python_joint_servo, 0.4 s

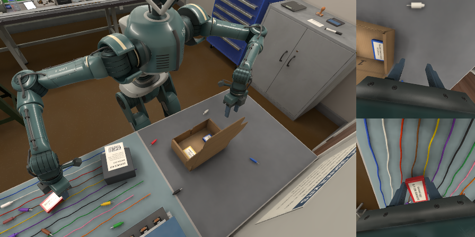R joints 108 126 -119 104 67 -75 67, 167 -636 38, 1 -17 -98, 99 12 -1, 47. L joints 89 38 -97 112 79 -80 64, 435 118 117, 15 -2 -99, 20 98 1, 54. Torso joints 389. Base. Camera 588 -535 813, -35 49 -79, 74 67 9
right.servo_j([1.879, 2.203, -2.069, 1.815, 1.165, -1.316, 1.167])
right.gripper.move(0.047)
left.servo_j([1.554, 0.664, -1.687, 1.960, 1.373, -1.399, 1.114])
left.gripper.move(0.054)
torso.move(0.389)
base.move(0.000, 0.000, 0.000)

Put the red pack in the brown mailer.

right.servo_j([1.852, 2.199, -1.854, 2.045, 1.237, -1.549, 1.199])
right.gripper.move(0.046)
left.servo_j([1.553, 0.664, -1.688, 1.959, 1.372, -1.398, 1.114])
